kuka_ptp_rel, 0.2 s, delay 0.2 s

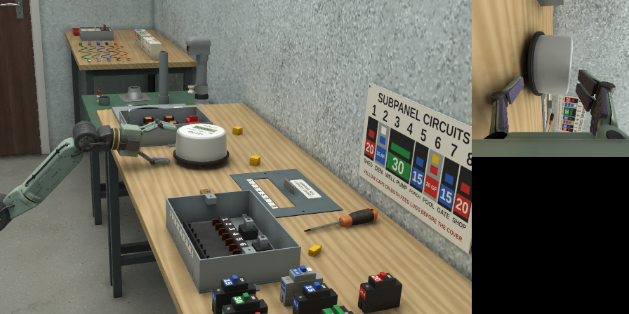R joints 43 36 -6 101 25 -59 77, 856 -390 884, 94 -30 -17, 17 -6 98, 94. Torso joints 538. Base. Camera -62 -1856 1473, 59 73 -34, 79 -62 3

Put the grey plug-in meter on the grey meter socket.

PTP_REL {A1 -0.49, A2 1.47, A3 -0.09, A4 -2.89, A5 -0.01, A6 1.53, A7 -0.68}
